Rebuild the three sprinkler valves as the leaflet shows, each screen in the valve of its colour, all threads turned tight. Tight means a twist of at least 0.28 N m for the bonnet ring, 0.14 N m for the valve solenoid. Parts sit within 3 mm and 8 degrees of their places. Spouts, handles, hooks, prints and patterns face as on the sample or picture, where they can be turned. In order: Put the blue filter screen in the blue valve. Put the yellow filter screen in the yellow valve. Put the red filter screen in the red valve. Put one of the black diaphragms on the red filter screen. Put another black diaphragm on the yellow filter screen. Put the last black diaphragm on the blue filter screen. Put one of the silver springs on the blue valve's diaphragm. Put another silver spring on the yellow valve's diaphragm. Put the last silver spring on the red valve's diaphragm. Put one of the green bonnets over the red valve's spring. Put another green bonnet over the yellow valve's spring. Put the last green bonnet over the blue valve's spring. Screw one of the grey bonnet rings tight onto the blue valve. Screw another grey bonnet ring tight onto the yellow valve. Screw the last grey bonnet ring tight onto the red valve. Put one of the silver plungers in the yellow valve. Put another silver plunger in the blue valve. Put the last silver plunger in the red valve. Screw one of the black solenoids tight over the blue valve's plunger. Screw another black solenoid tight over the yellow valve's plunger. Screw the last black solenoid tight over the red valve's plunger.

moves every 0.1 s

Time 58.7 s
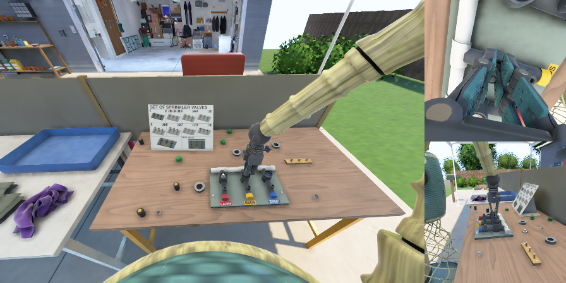C541 R546642361500600500506500400010e601487317 E500541

R500505499e497502504
R500505500e497502503
R499505500e497502503
Re498501502
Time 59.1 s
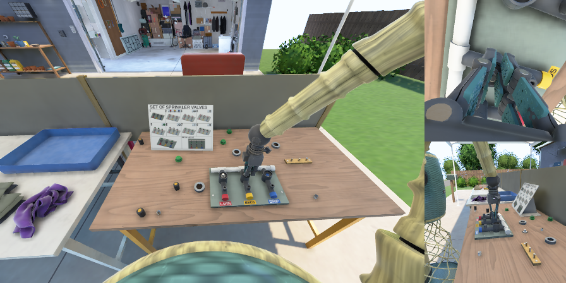C541 R546644361500600500506500400010e600488318 E500541

R499500500
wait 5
R498500500
R498501500500500501500
R498502500
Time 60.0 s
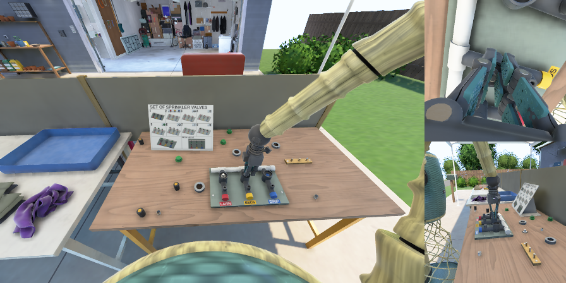C541 R546644361500600500506500400010e600488318 E500541

R498503500
hold
hold
R500500500
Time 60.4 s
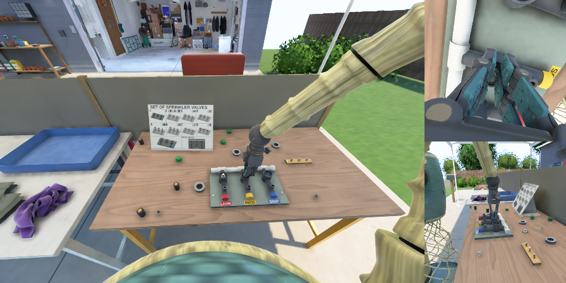C541 R546645361500600500506500400010e600488318 E500541

hold
R501498500
hold
hold
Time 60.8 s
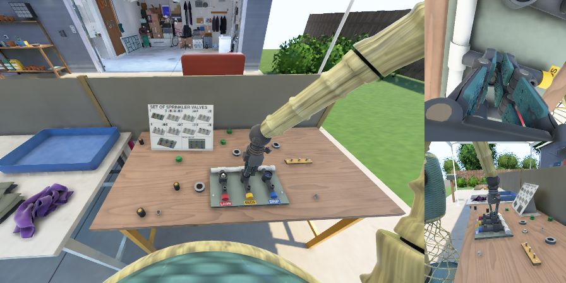C541 R546644361500600500506500400010e600488318 E500541

hold
R500500500500500500511
hold
hold
